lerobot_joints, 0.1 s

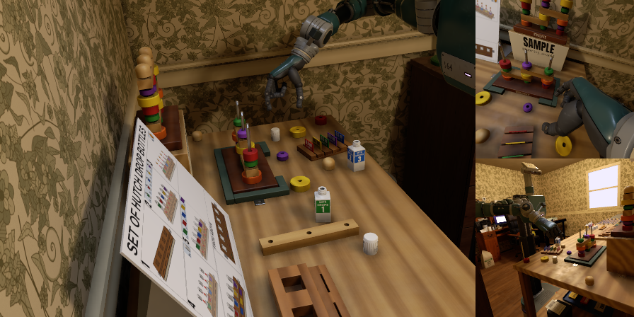R joints 80 88 -88 132 60 -46 71, 455 -225 127, 7 40 -91, 99 -14 2, 44, tips 15 6 124, 15 87 126, 7 43 74, -10 41 65, -21 39 59. Torso joints 698. Base. Camera 712 920 572, -9 -89 -45, -98 15 -10
{"j1.pos": 79.6, "j2.pos": 87.9, "j3.pos": -87.7, "j4.pos": 131.8, "j5.pos": 60.2, "j6.pos": -45.6, "j7.pos": 71.1, "grip.pos": 46, "thumb_x.pos": 15.3, "thumb_y.pos": 6.3, "thumb_z.pos": 124.2, "index_x.pos": 15.0, "index_y.pos": 87.4, "index_z.pos": 125.7, "middle_x.pos": 6.6, "middle_y.pos": 43.1, "middle_z.pos": 73.9, "ring_x.pos": -9.9, "ring_y.pos": 41.0, "ring_z.pos": 64.9, "little_x.pos": -21.5, "little_y.pos": 39.4, "little_z.pos": 58.7, "t1.pos": 697.8, "forward.pos": 0.0, "left.pos": 0.0, "turn_left.pos": 0.0}

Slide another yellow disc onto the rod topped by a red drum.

{"j1.pos": 74.0, "j2.pos": 95.8, "j3.pos": -92.4, "j4.pos": 137.5, "j5.pos": 40.3, "j6.pos": -45.7, "j7.pos": 92.7, "grip.pos": 46, "thumb_x.pos": 15.2, "thumb_y.pos": 6.5, "thumb_z.pos": 124.3, "index_x.pos": 15.1, "index_y.pos": 87.5, "index_z.pos": 125.7, "middle_x.pos": 6.6, "middle_y.pos": 43.1, "middle_z.pos": 74.1, "ring_x.pos": -10.0, "ring_y.pos": 40.2, "ring_z.pos": 65.2, "little_x.pos": -21.4, "little_y.pos": 39.4, "little_z.pos": 58.6, "t1.pos": 697.8, "forward.pos": 0.1, "left.pos": 0.1, "turn_left.pos": 0.0}
